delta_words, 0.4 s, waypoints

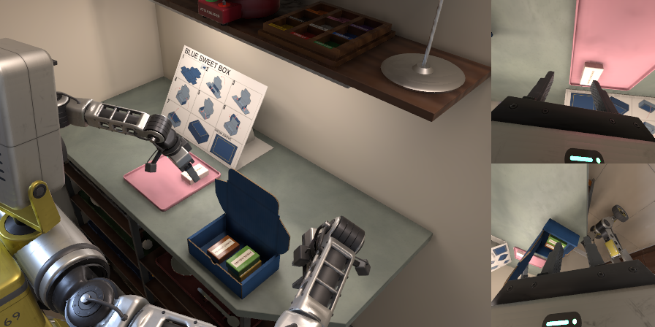R 117 822 627, -31 91 29, -5 29 -95, 40. L -171 887 1054, 29 92 26, -61 -3 79, 70. Base. Camera 983, 0 63 78, 100 0 0

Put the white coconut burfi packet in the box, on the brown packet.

R down 1 L left 8 up 6 away 67 tipnear 3 ccw 5 tipleft 1 B500500500
